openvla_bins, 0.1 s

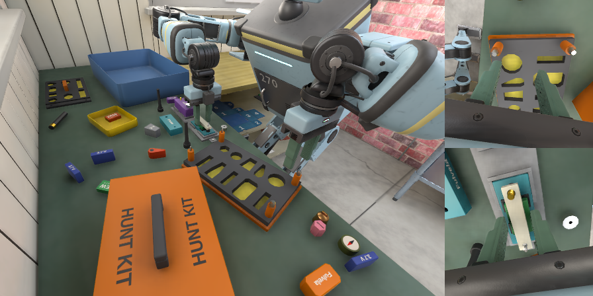R -68 -99 718, -7 78 63, 83 -30 47, 32. L 163 21 447, -6 78 62, -83 31 -47, 45. Base. Camera 419, 7 -78 -62

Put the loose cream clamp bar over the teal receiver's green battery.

128 128 128 128 128 128 133 128 128 128 128 128 128 105 128 128 128
